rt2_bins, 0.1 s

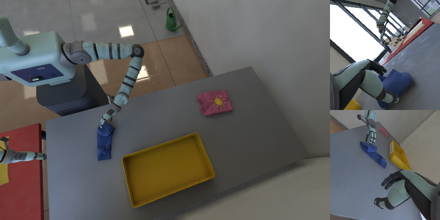R 514 -105 133, 0 0 -100, 34 94 1, 34, tips 12 16 104, 18 62 105, 4 63 105. L 396 235 45, 32 -41 -86, -53 67 -52, 64, tips 13 -1 105, 18 -77 106, 3 -78 105. Base. Camera 787 464 998, -36 16 -92, 31 95 4

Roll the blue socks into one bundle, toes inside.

0 128 128 128 128 128 128 148 128 128 128 128 128 128 128 128 128 128 128 125 127 128 127 64 128 128 128 128 128 128 128 128 128 128 128 128
